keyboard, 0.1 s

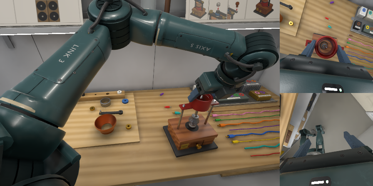R 394 178 -43, 0 100 0, 82 0 -57, 110. L 210 273 363, -11 88 46, 98 1 21, 68. Base. Head 35 35. Camera 1258, 0 58 82, 100 0 0

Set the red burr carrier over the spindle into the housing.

L> f3 x10
